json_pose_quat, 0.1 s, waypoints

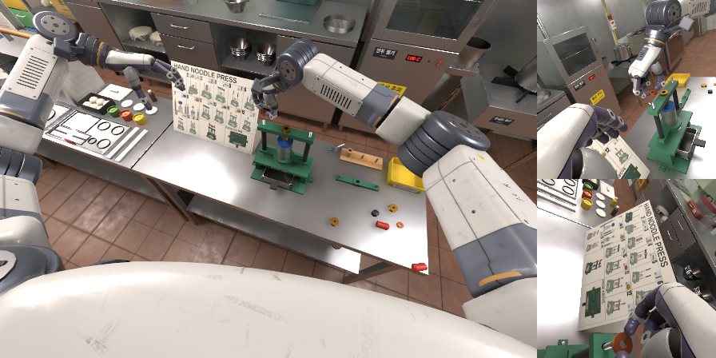R 634 106 1062, -1 -1 -100, 65 76 -1, 11, tips 17 26 107, 18 59 108, 6 45 64, -10 42 57, -22 42 52. L 567 376 1143, -15 -42 -90, -59 76 -26, 90, tips 15 6 124, 20 -99 125, 4 -99 125, -12 -99 121, -28 -99 105. Base. Head 9 58. Camera 119 12 1505, 52 8 -85, 16 -99 0
{"right": {"position": [0.634, 0.106, 1.062], "rotation": [0.005, -0.350, -0.937, 0.006], "gripper": 0.011, "thumb": [0.017, 0.026, 0.107], "index": [0.018, 0.059, 0.108], "middle": [0.006, 0.045, 0.064], "ring": [-0.010, 0.042, 0.057], "little": [-0.022, 0.042, 0.052]}, "left": {"position": [0.567, 0.376, 1.143], "rotation": [0.136, 0.293, -0.928, 0.183], "gripper": 0.090, "thumb": [0.015, 0.006, 0.124], "index": [0.020, -0.099, 0.125], "middle": [0.004, -0.099, 0.125], "ring": [-0.012, -0.099, 0.121], "little": [-0.028, -0.099, 0.105]}, "base": [0.000, 0.000, 0.000], "head": [0.156, 1.012]}

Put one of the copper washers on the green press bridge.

{"right": {"position": [0.638, 0.109, 1.050], "rotation": [0.001, -0.351, -0.936, 0.002], "gripper": 0.007, "thumb": [0.017, 0.027, 0.106], "index": [0.019, 0.054, 0.106], "ring": [-0.010, 0.041, 0.058]}, "left": {"position": [0.567, 0.375, 1.143], "rotation": [0.137, 0.296, -0.928, 0.181], "gripper": 0.091, "index": [0.021, -0.100, 0.125]}, "head": [0.155, 1.011]}
